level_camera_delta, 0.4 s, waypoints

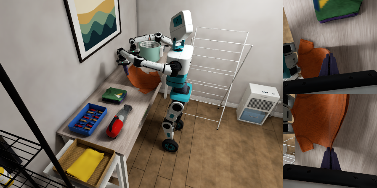R -59 960 1811, 20 98 -7, -92 21 34, 3. L -155 960 1548, 21 98 -8, -91 22 34, 3. Base. Camera 1111, 0 62 78, 100 0 0

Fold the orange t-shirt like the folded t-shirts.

R502498499500500501497 L503498499500500501497 B499500500
